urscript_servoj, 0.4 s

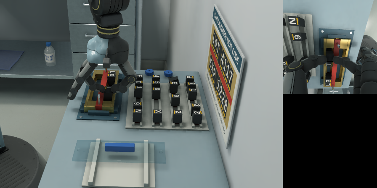R joints -37 51 -27 106 38 35 127, 667 177 46, -3 -1 -100, -78 -62 4, 16, tips 0 -21 158, 30 101 174, 0 18 160, -30 97 176. Torso joints 627. Base. Camera 1296 -446 572, -54 66 -52, 77 64 2
servoj([-0.6480, 0.8899, -0.4752, 1.8503, 0.6686, 0.6061, 2.2114])
rq_move(228)
set_thumb([0.000, -0.021, 0.158])
set_index([0.030, 0.101, 0.174])
set_middle([0.000, 0.018, 0.160])
set_ring([-0.030, 0.097, 0.176])
set_torso([0.627])
set_base([0.000, 0.000, 0.0000])

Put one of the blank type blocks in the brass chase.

servoj([-0.6335, 0.8865, -0.4550, 1.8597, 0.6852, 0.5919, 2.1927])
rq_move(252)
set_thumb([0.000, -0.016, 0.155])
set_index([0.030, 0.100, 0.174])
set_middle([0.000, 0.010, 0.156])
set_base([0.000, 0.000, 0.0002])
